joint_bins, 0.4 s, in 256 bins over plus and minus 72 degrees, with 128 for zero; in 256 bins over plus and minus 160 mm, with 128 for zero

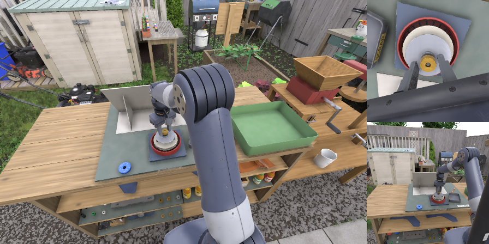R joints -13 39 76 0 65 165, 548 111 124, 0 0 -100, -46 89 0, 38. Torso joints 531. Base. Camera 21 136 690, 70 -15 -70, -22 -98 0

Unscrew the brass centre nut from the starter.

128 128 128 128 128 131 1 128 128 128 128
